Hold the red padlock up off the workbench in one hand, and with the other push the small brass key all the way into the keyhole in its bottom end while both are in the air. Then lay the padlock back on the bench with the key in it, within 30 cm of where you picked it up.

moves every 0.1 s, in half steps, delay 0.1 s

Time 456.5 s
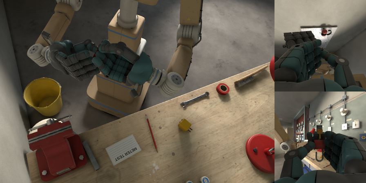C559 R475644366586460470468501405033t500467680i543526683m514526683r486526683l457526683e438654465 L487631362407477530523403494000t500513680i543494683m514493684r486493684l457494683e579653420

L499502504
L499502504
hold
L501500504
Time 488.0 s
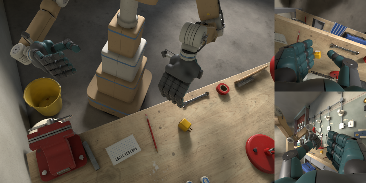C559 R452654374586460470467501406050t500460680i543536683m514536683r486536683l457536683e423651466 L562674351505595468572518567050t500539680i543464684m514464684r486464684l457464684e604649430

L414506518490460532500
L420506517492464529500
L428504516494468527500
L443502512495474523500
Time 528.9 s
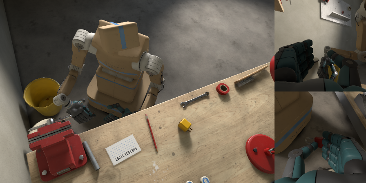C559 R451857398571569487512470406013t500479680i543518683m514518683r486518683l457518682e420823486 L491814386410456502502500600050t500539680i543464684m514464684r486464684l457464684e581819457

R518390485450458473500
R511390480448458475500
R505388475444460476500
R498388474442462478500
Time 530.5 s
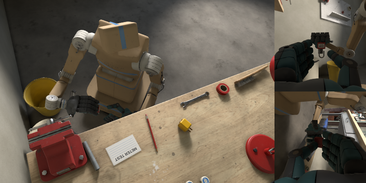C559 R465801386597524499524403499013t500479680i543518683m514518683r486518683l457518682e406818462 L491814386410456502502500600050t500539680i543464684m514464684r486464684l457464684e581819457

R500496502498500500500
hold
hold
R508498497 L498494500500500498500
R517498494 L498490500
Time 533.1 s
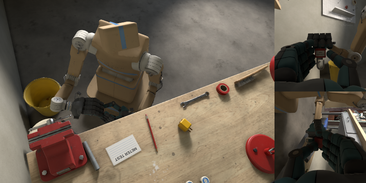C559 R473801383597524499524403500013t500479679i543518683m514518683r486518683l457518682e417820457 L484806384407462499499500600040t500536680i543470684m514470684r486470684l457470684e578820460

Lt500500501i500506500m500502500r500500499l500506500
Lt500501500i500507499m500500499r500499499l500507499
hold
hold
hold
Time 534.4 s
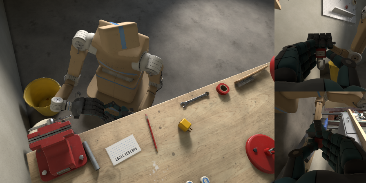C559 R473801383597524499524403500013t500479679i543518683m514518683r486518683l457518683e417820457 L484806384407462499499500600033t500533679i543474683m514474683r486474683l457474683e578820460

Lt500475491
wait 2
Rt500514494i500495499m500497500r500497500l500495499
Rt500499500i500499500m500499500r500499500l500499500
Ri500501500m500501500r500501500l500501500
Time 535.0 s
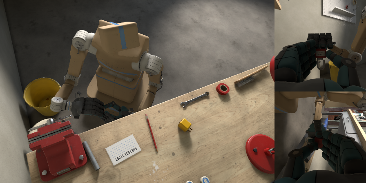C559 R473801383597524499524403500014t500479679i543518683m514518683r486518683l457518683e417820458 L484806384407462499499500600033t500532679i543474683m514474683r486474683l457474683e578820460

Rt500498500i500502500m500502500r500502500l500502500
R500498500t500498500i500503500m500503500r500503500l500503500
Rt500497500i500503500m500503500r500503500l500503500
Rt500493500i500506500m500506500r500506500l500506500
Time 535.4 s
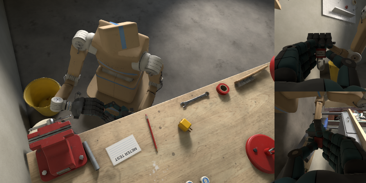C559 R473801383597524499524403500018t500477680i543520683m514520683r486520683l457520683e417820457 L484806385407463499499500600032t500532679i543474683m514474683r486474683l457474683e578820460

Ri500506500m500506500r500506500l500506500
hold
Ri500503500m500503500r500503500l500503500
Rt500498500
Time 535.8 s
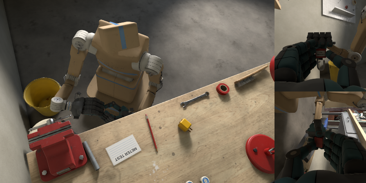C559 R473801383597524499524403500030t500471680i543526683m514526683r486526683l457526683e417820457 L484806385407463499499500600032t500532679i543474683m514474683r486474683l457474683e578820460

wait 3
R498496500
R494496501
R484492502
R470490502
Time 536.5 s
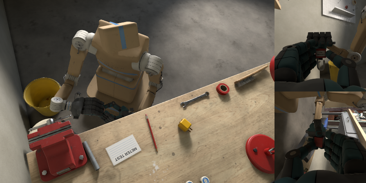C559 R473801383597524499524403500031t500470680i543527683m514527683r486527683l457527683e416820457 L484806384407463499499500600032t500532679i543474683m514474683r486474683l457474683e578820460

R454488502502502502500
R438490507506504503500
R428498516516510510500t500493500i500507500m500507500r500507500l500507500
R423514525529516516500t500488500i500512500m500512500r500512500l500512500
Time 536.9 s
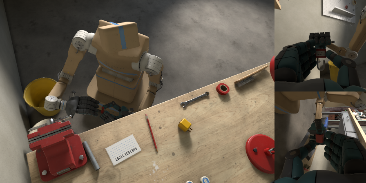C559 R463800384597526498526403497031t500470680i543527683m514527683r486527683l457527683e403816460 L484806384407463499499500600032t500532679i543474683m514474683r486474683l457474683e578820460

R422532537542524524500t500483500i500517500m500517500r500517500l500517500
R426550549555532533500t500485500i500514500m500514500r500514500l500514500
R429560556562540538500t500489500 Lt500476492m500513495r500514495
R434562560562542540500
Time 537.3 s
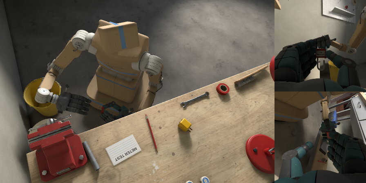C559 R445807391589545492539416463059t500457680i543542683m514542683r486542683l457542683e385806473 L484806385407463499499500600032t500532679i543474683m514474683r486474683l457474683e578820460

R436560561560544540500
R434558562558548540500
R430554562556552541500
R428550561552554541500
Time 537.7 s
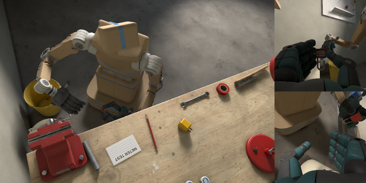C559 R430822404568573492537456418068t500452680i543546683m514546683r486546683l457546683e374795488 L484806385407463500499500600032t500532679i543474683m514474683r486474683l457474683e578820460

R423546557548558542500
R416544550542564543500
R411538543536568543500
R406534535530570544500
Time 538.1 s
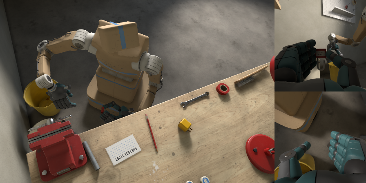C559 R412834417539592498501498400068t500451680i543546683m514546683r486546683l457546683e369786497 L484806385407463499499500600032t500532679i543474683m514474683r486474683l457474683e578820460

R401528532523574547500
R400522534517576548500
R401514540509578549500
R401510544503578550500
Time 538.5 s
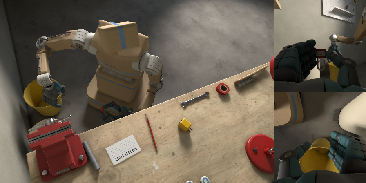C559 R390841424507600504447507416068t500451680i543546683m514546683r486546683l457546683e368782502 L484806385407463499499500600032t500532679i543474683m514474683r486474683l457474683e578820460

R404508552497578551500
R407510559491578550500
R416514566484574547500
R423522569482570543500
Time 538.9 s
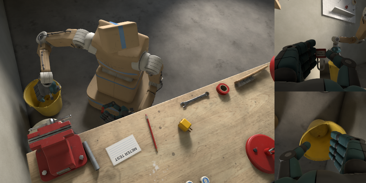C559 R368844435473596508410478461068t500451680i543546683m514546683r486546683l457546683e369777510 L484806385407463499499500600032t500532679i543474683m514474683r486474683l457474683e578820460

R434534564480562533500
R451546551482546517500
R467558535486530500500
R478572519488516486500
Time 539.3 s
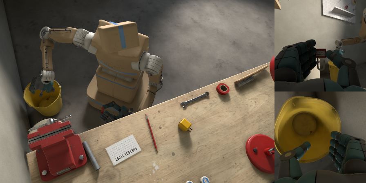C559 R353852449457589512411456508069t500451680i543546683m514546683r486546683l457546683e373776521 L484806385407463499499500600032t500532679i543474683m514474683r486474683l457474683e578820460

R489574510488506475500
R495566505490502475500
R496550501493500479500
R498532500496498486500
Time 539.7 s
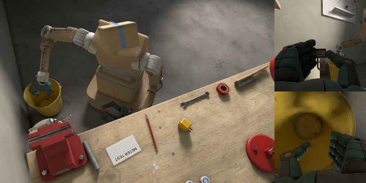C559 R350868452471595509406470518069t500451680i543546683m514546683r486546683l457546683e375776523 L484806385407463499499500600032t500532679i543474683m514474683r486474683l457474683e578820460

R498514500497498492500
R500504500
hold
hold
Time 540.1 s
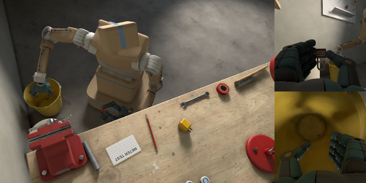C559 R349874451478597506404478518069t500451680i543546683m514546683r486546683l457546683e375777523 L484806385407463499499500600032t500532679i543474683m514474683r486474683l457474683e578820460

Lt500477493m500514495
R502500502t500494500i500505500m500505500r500505500l500505500
R502508502499500496500
R502520500497500492500
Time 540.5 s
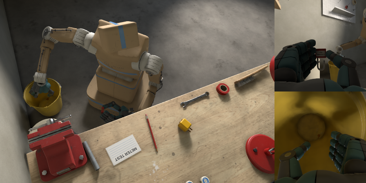C559 R350874452479598506404478518072t500450680i543548683m514548683r486548683l457548683e376778523 L484806385407463499499500600032t500532679i543474683m514474683r486474683l457474683e578820460

R504534497496502488500
R506548497496500486500
R506558497494500485500
R508562497494500485500
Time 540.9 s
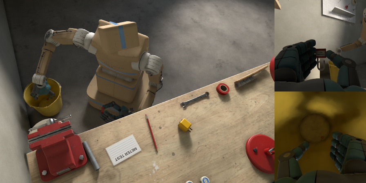C559 R351884451488599504402488518078t500446680i543550683m514550683r486550683l457550683e378783521 L484806385407463499499500600032t500533679i543474683m514474683r486474683l457474683e578820460

R508560497496498488500
R508556499497498492500
R510554499497498494500
R508550499497498496500
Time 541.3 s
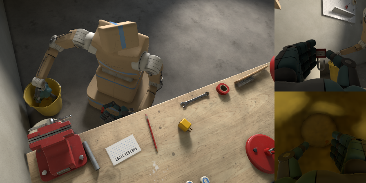C559 R353898451498600501402497518078t500446680i543551683m514551683r486551683l457551683e384793517 L484806385407463499499500600032t500533679i543474683m514474683r486474683l457474683e578820460

R506542499498498498500
R506530499
R504518499500498500500
R502508498
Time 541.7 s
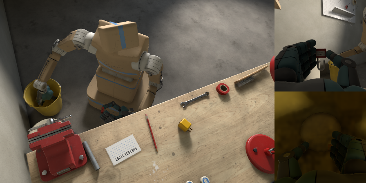C559 R354908450500600500401500516078t500446680i543551683m514551683r486551683l457551683e389800513 L484806385407463499499500600032t500533679i543474683m514474683r486474683l457474683e578820460

R500502500
hold
hold
R500504500
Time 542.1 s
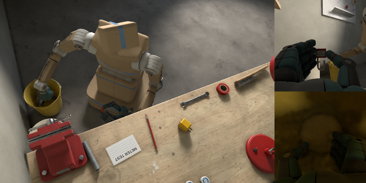C559 R354909450500600500401500516078t500446680i543551683m514551683r486551683l457551683e389801512 L484806385407463499499500600032t500533679i543474683m514474683r486474683l457474683e578820460

R500514500498500500500
R500524500
R498530500
R498528498
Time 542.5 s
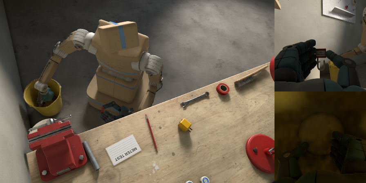C559 R354913450500600499401500515079t500446680i543551683m514551683r486551683l457551683e391803511 L484806385407463499499500600032t500533679i543474683m514474683r486474683l457474683e578820460

R500520500
R500512500
R500508502
R500506502
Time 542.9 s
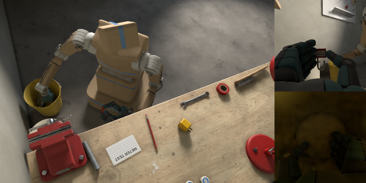C559 R354918450500600500401500515079t500446680i543551683m514551683r486551683l457551683e392806507 L484806385407463499499500600032t500533679i543474683m514474683r486474683l457474683e578820460

R500502500
hold
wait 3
R500498500
R500498500498500500500
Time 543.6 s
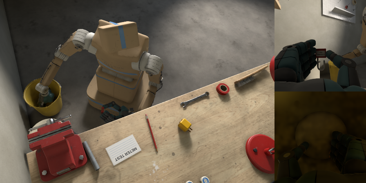C559 R354920450500600500401500515079t500446680i543551683m514551683r486551683l457551683e393807506 L484806385407463499499500600032t500533679i543474683m514474683r486474683l457474683e578820460

hold
R500496500
hold
hold
R504494497499494494500t500502500i500499500m500499500r500499500l500499500
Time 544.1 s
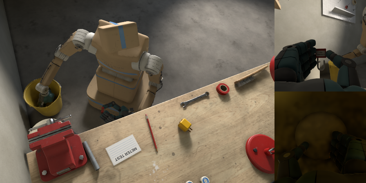C559 R354920450500600499401500515079t500446680i543551683m514551683r486551683l457551683e393807506 L484806385407463499499500600032t500533679i543474683m514474683r486474683l457474683e578820460

R507492495499488490500t500508500i500497500m500497500r500497500l500497500
R507490495497486490500t500505500i500496500m500496500r500496500l500496500
R509490495495486491500t500508500
R507492495495486493500t500502500
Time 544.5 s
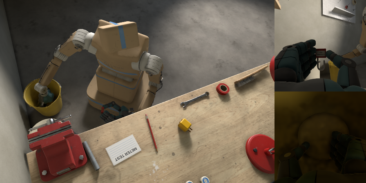C559 R355919449506600498401506508073t500450680i543549683m514549683r486549683l457549683e392806505 L484806385407463499499500600032t500533679i543474683m514474683r486474683l457474683e578820460

R507492495495486493500t500505500i500495500m500495500r500495500l500495500
R507492495493486493500
R507492495493486495500t500505500i500495500m500495500r500495500l500495500
R507492495493486495500t500505500i500495500m500495500r500495500l500495500
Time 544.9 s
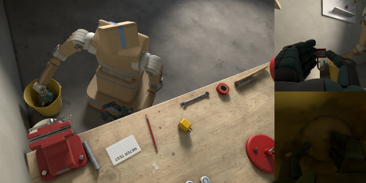C559 R357918448512599494401512497065t500453680i543544683m514544683r486544683l457544683e390805505 L484806385407463499499500600032t500533679i543474683m514474683r486474683l457474683e578820460

R509492493493486495500t500505500i500495500m500495500r500495500l500495500
R507492493493488495500t500505500i500495500m500495500r500495500l500495500
R507494495493488495500t500505500i500495500m500495500r500495500l500495500
R507494495494486497500t500505500i500495500m500495500r500495500l500495500
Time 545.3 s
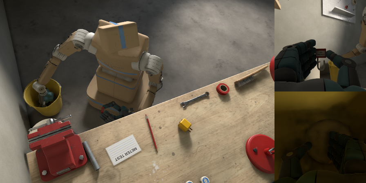C559 R359918446517598491402515486056t500458680i543539683m514539683r486539683l457539683e390805505 L484806385407463499499500600032t500533679i543474683m514474683r486474683l457474683e578820460

R507494493494486497500t500505500i500495500m500495500r500495500l500495500
R507492493492488497500t500505500i500496500m500496500r500496500l500496500
R507494493492488497500t500505500i500496500m500496500r500496500l500496500
R507494495492488497500t500505500i500496500m500496500r500496500l500496500
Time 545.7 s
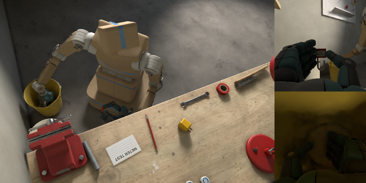C559 R360917445521597487405517475045t500462680i543534683m514534683r486534683l457534683e389804505 L484806385407463499499500600032t500533679i543474683m514474683r486474683l457474683e578820460

R507494491492488497500t500505500i500496500m500496500r500496500l500496500
R507494493492486497500t500505500i500496500m500496500r500496500l500496500
R507494493492488497500t500502500i500500501m500500501r500500501l500500501
R504494497496494499500t500508498i500497499m500497499r500497499l500497499
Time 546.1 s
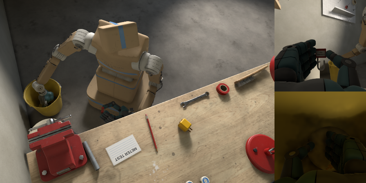C559 R362917443524596483408517465036t500467680i543529683m514529683r486529683l457529683e389804505 L484806385407463499499500600032t500533679i543474683m514474683r486474683l457474683e578820460

R502494500498498500500t500502500i500498500m500498500r500498500l500498500
R500492500t500506498i500497499m500497499r500497499l500497499 Lt500477494m500514495r500515495
R498490502t500514496i500494499m500494499r500494499l500494499
R493486507505502503500t500501500i500500501m500500501r500500501l500500501
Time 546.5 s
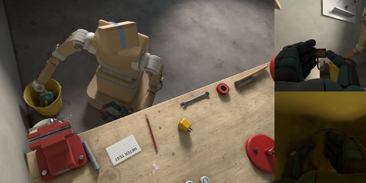C559 R363916443526595482409517461030t500471680i543527683m514527683r486527683l457527683e389804505 L484806385407463499499500600032t500533679i543475683m514475683r486474683l457475683e578820460

R488484512507504509500t500508498i500497499m500497499r500497499l500497499
R478484515512508516500t500493503i500502501m500502501r500502501l500502501
R469486523517512522500t500494502
R467486525519516524500
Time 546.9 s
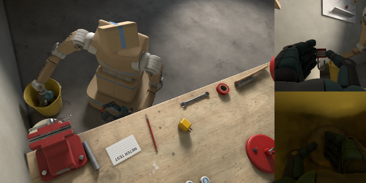C559 R359914445518597487407513465022t500477678i543525683m514525683r486525683l457525683e388802508 L484806385407463499499500600032t500534680i543475683m514475683r486475683l457475683e578820460

R469486523519522522500t500498501i500499500m500499500r500499500l500499500
R480486515514538516500t500503500i500499500m500499500r500499500l500499500
R491488509510554511500t500500501i500498500m500498500r500498500l500498500
R503488506505566503500t500504499
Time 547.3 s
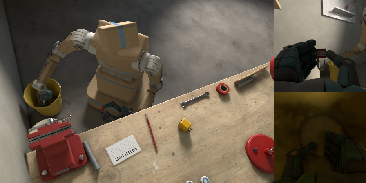C559 R353911450502600498401502485027t500472680i543526683m514526683r486526683l457526683e389802510 L484806385407463499499500600032t500534680i543475683m514475683r486475683l457475683e578820460

R508488501500574500500t500499500
R508488499500578500500
R508488497500578500500
R507490495500578500500
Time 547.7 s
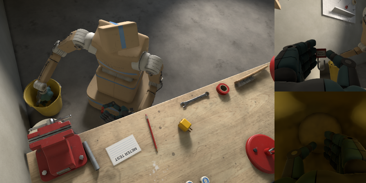C559 R353910450500600500408500538025t500474680i543524683m514524683r486524683l457524683e389801512 L484806385407463499499500600032t500534680i543475683m514475683r486475683l457475683e578820460

R507492495500578500500
R507492493500578500500
R505490493500574500500
R503492495498558500500
